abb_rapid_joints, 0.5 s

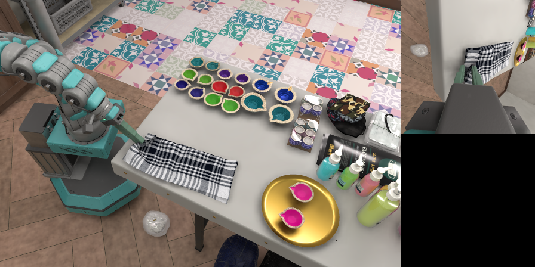R joints 50 -9 29 35 -51 15 -80, 364 -201 27, 65 -13 -75, 70 -27 66, 16. Torso joints 207. Camera 642 -753 856, -8 59 -80, 99 14 0
MoveAbsJ [49.6,-8.9,29.0,34.7,-51.1,15.0,-80.2], vmax, fine, tool0;
g_MoveTo 15.8;
Set_torso [207.0];

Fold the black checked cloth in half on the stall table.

MoveAbsJ [41.7,-9.8,26.6,32.6,-47.4,17.6,-75.4], vmax, fine, tool0;
g_MoveTo 25.8;
